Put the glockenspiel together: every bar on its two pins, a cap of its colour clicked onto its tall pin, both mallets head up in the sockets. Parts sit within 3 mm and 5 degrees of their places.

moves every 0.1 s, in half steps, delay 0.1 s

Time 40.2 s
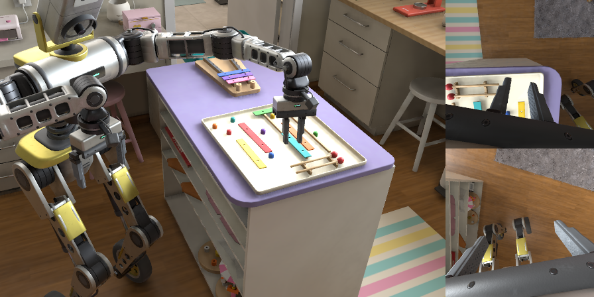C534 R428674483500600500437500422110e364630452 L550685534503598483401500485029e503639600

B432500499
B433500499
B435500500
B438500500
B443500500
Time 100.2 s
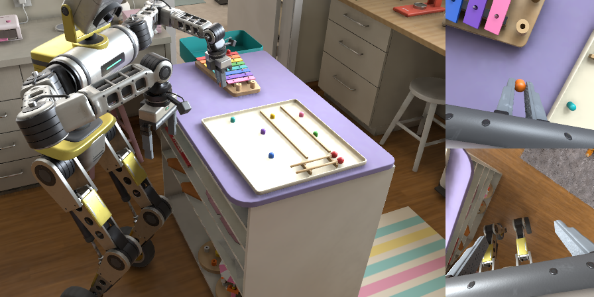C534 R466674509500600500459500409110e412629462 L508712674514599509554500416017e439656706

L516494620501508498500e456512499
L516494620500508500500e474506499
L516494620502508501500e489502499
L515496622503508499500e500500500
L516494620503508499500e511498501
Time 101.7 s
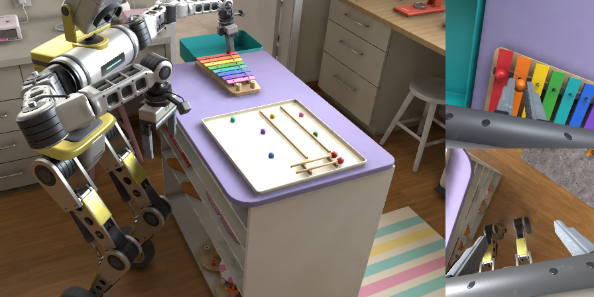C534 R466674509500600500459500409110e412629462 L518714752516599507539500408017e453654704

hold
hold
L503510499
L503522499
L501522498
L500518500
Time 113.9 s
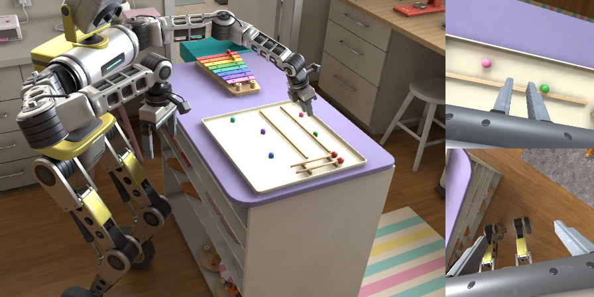C534 R466674509500600500459500409110e412629462 L586715618536592516540500408023e507646651

L532522438503500495500
L516528470
L508524493
L502512501
hold
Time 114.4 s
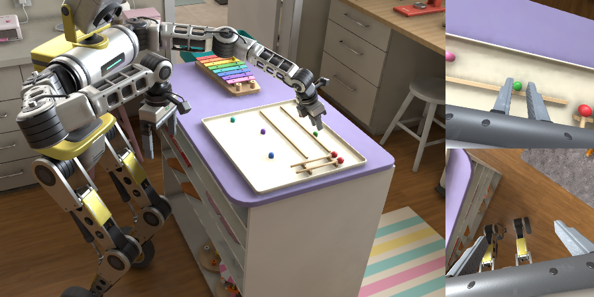C534 R466674509500600500459500409110e412629462 L592721607538591517540500409023e509653631

hold
hold
hold
L502516501500500500506
L502532501
L500536500
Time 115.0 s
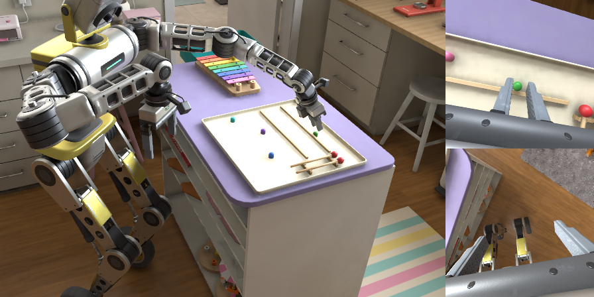C534 R466674509500600500459500409110e412629462 L592723607539591517540500409029e509656630

L502530501
L500518500
hold
hold
hold
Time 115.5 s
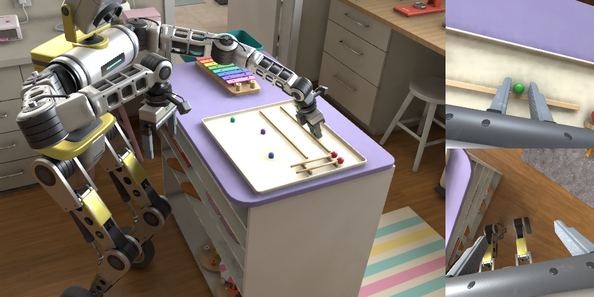C534 R466674509500600500459500409110e412629462 L592728607539591517540500409029e508658628

L500500500500500500471
hold
hold
hold
L500498500
L500480500
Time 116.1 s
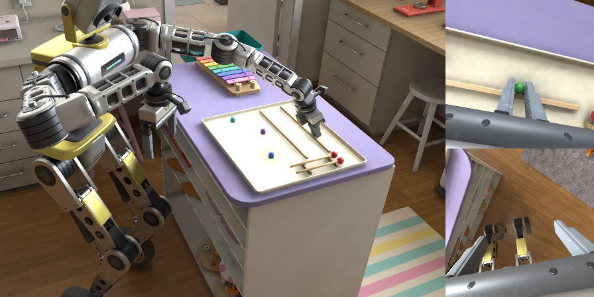C534 R466674509500600500459500409110e412629462 L592728607539591517540500409016e508658628

L499460502
L495440511
L487432527e501444558
L468450562
L449476595
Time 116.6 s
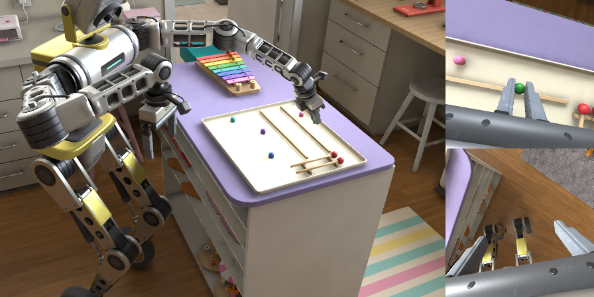C534 R466675509500600500459500409110e412630462 L588714614539590517540500408016e508646643

L441490611
L439494615
L440496613
L442496614
L441496616
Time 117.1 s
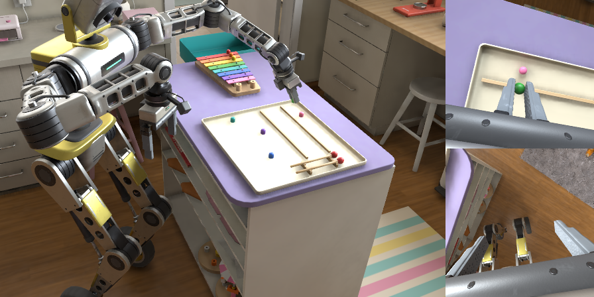C534 R466674509500600500459500409110e412630462 L572712645539590517540500408016e494643677

L439496615
L440494613
L442494614
L442496614500502500500
L442496614
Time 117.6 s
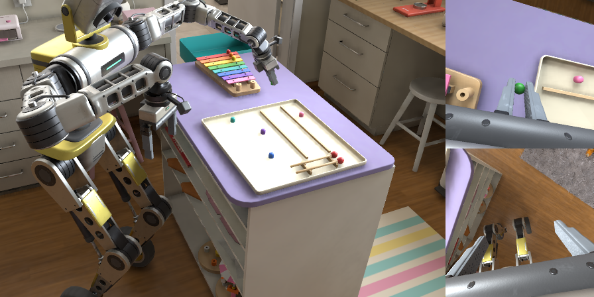C534 R466674509500600500459500409110e412630462 L555710677539591516540500408016e469649698

L440494613e406538535
L440494613e415538526
L440496613e421530518
L441496616e426524512
L442494614e438522506
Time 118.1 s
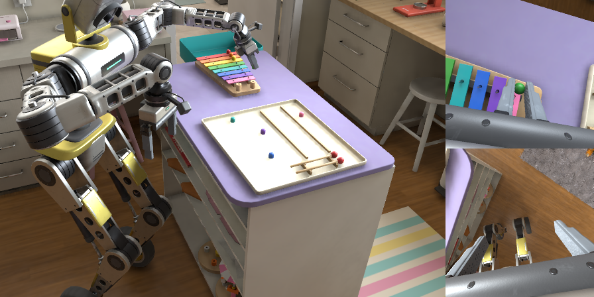C534 R466674509500600500459500409110e412630462 L539709709539591516539499408016e445658705

L443496612e448518502
L444502604e458514500
L453508591e471510500
L472518555502502501500e483508499
L487528523
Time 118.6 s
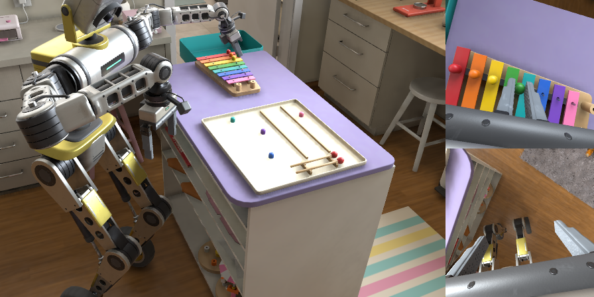C534 R466674509500600500459500409110e412630462 L526711734539591516539500408016e435662705

L497520505
hold
hold
hold
L501512498
L501522498
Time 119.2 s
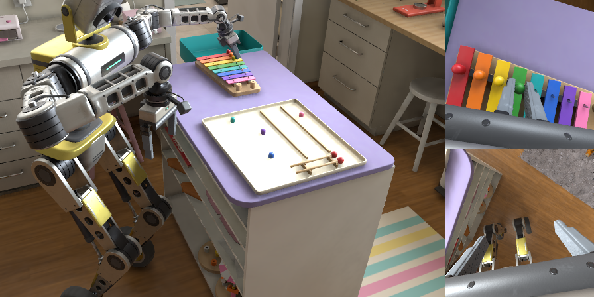C534 R466674509500600500459500409110e412630462 L526713735539591516539500408016e435662705

L502522501
L502518501
L500516500
L500514500
hold
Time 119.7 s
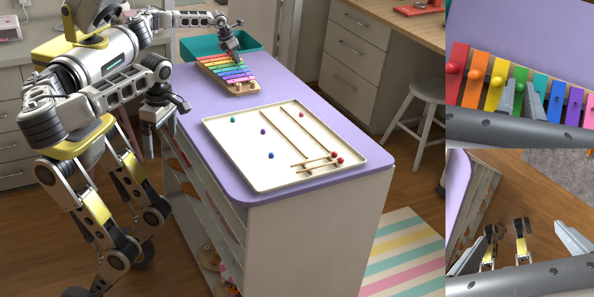C534 R466674509500600500459500409110e412630462 L526719735539591516539500408016e435662705

hold
hold
L500504500500498500510
L500504500500498500507
hold
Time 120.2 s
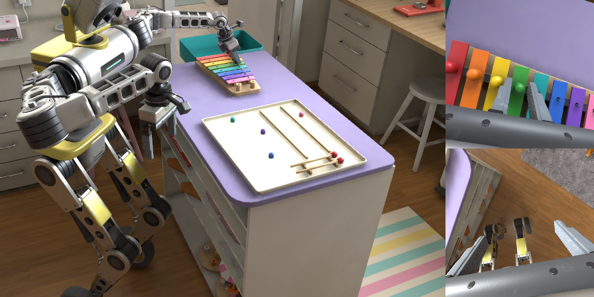C534 R466674509500600500459500409110e412630462 L526719735539591517539500408023e435662705

hold
L500490500
L500472500
L499462479499500502500e496498500
L496466447497500505500e496500500
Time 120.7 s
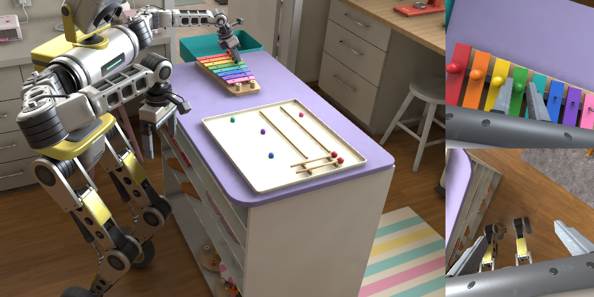C534 R466674509500600500459500409110e412630462 L526715735539591517539500408023e435662705

L494478415496500509500e495492502
L492496390494500513500e499492502
L493504375493500514500e513494501
L493506370493500514500e522490501
L491508370493500514500e530488501
